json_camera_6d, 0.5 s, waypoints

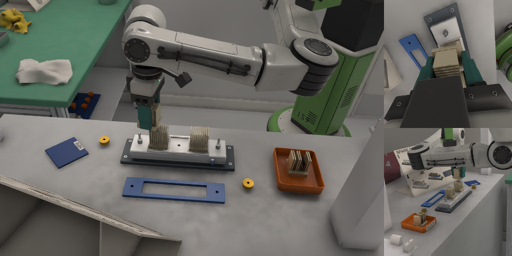R -103 -27 758, -5 76 64, 22 -62 75, 49. Base. Camera 608, 4 -76 -65
{"arm": {"position": [-0.103, -0.027, 0.758], "rotation": [-0.974, -0.183, 0.137, 0.222, -0.618, 0.754], "gripper": 0.049}, "base": [0.000, 0.000, 0.000]}

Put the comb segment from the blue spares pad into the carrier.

{"arm": {"position": [-0.035, -0.025, 0.761], "rotation": [-0.997, -0.071, 0.012, 0.055, -0.646, 0.761], "gripper": 0.040}, "base": [0.000, 0.000, 0.000]}
